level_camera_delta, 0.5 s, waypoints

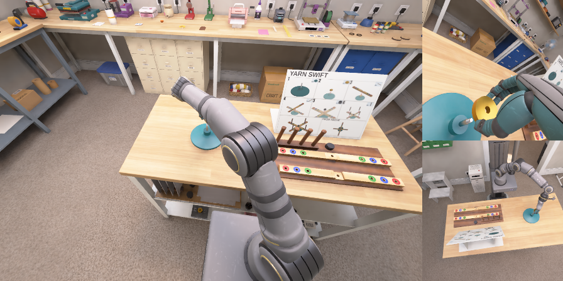R -20 497 532, 1 100 0, 71 0 71, 35, tips 13 15 104, 20 63 105, 5 63 105. Base. Head 8 52. Camera 644, 0 79 61, 100 0 0

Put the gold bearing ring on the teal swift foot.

R502536495500500501485t502519495i499490498m501490497 B500500500
